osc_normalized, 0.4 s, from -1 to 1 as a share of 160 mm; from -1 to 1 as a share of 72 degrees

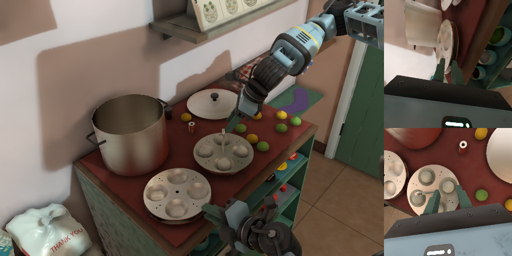R 470 -289 105, 49 7 -87, 11 -99 -2, 40. L 453 8 49, 84 -42 -33, -29 15 -94, 16. Base. Camera 305 495 699, 28 -75 -60, -95 -32 -4

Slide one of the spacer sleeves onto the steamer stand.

[0.488, -0.232, -0.064, -0.007, 0.031, -0.066, 0.28, 0.000, 0.000, 0.000, 0.000, 0.000, 0.000, 0.71, 0.000, 0.000, 0.000]
